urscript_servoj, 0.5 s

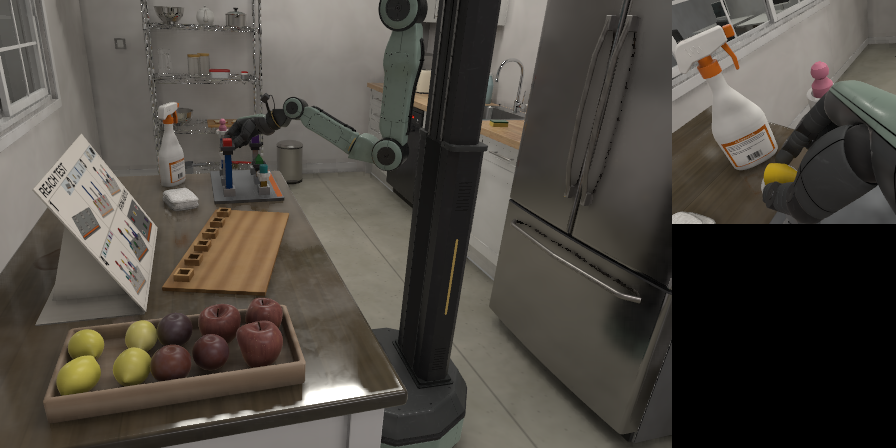R joints 35 -5 119 14 -55 49, 569 -233 1058, 72 29 -63, 37 -93 0, 10, tips 19 36 149, 21 76 150, 8 53 77, -14 50 68. Torso joints 780. Base. Camera 609 1398 1462, -23 -89 -39, -97 23 4
servoj([0.6159, -0.0942, 2.0778, 0.2367, -0.9660, 0.8579])
rq_move(234)
set_thumb([0.019, 0.036, 0.149])
set_index([0.021, 0.076, 0.150])
set_middle([0.008, 0.053, 0.077])
set_ring([-0.014, 0.050, 0.068])
set_torso([0.780])
set_base([0.000, 0.000, 0.0000])

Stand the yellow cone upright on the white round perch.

servoj([0.6164, -0.0772, 2.1235, 0.2276, -1.0271, 0.8745])
rq_move(255)
set_thumb([0.021, 0.048, 0.145])
set_index([0.023, 0.065, 0.147])
set_middle([0.008, 0.053, 0.076])
set_ring([-0.014, 0.051, 0.068])
set_base([0.000, 0.000, 0.0003])
